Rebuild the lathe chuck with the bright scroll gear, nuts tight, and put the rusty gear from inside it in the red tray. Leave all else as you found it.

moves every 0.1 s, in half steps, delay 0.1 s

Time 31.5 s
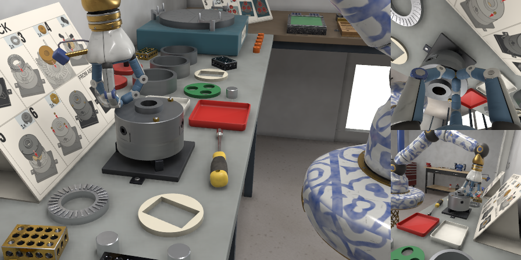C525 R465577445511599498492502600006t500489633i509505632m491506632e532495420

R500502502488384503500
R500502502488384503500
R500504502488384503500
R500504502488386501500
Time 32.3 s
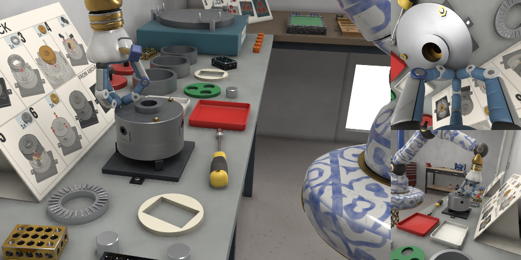C525 R465577445509600498407508465005t500489632i509504632m492506632e536493431

R500504502488384503500e504502518
R500504502490384503500
R500504500490384503500m502496499
R500504500490384503500
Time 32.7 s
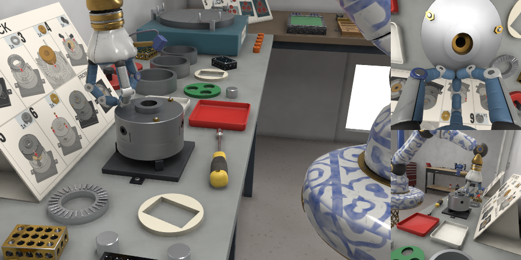C525 R465577445509600498457502410005t500490632i509505632m492507632e537493434

R500504500490384503500
R500504500490384503500
R500504500490384503500i494498496m503495498
R500504500490392503500
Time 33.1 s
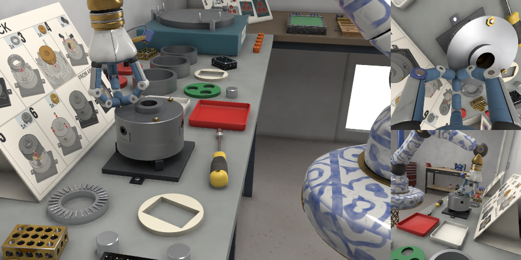C525 R465577445509600498541495409005t500490632i509505632m492506632e538494439

R500504500494432503500
Rt500505497i493497495m504495497
R500504500500494500500i492496494m505494496
hold
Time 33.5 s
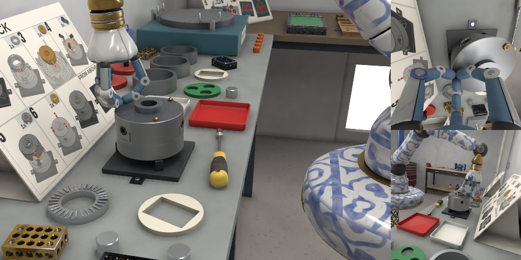C525 R465576445508600498573492432005t500490632i509505632m491506632e538495442

hold
R500504500500506500500t500504498i494497496m504496497
R500502500502520500500t500501499i498499499m501499499
R500500500504556500500t500499500i500501500m499500500
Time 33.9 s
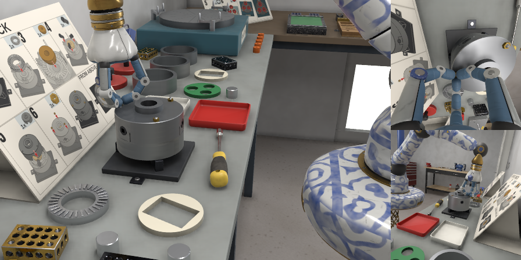C525 R465576445509600498570492429005t500490632i509505632m492506632e538495442

R500500500508592497500t500498500i501501500m499501500
R500500500510608497500t500497500i502502500m498501500
R498500500510612497500t500497500i503502500m497501500
R500498500508612497500i503502500m497501500
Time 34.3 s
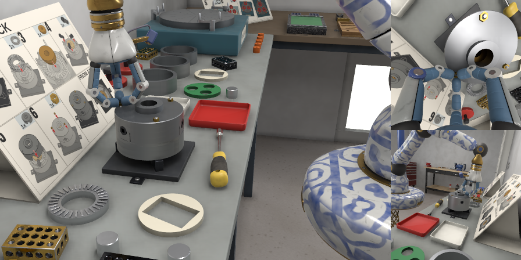C525 R466577445508600498508497400009t500487632i510506632m490507632e538494438

R500498500508610499500t500498500
R500500500510610497500m498501500
R500500500510610497500
R500500502510612497500
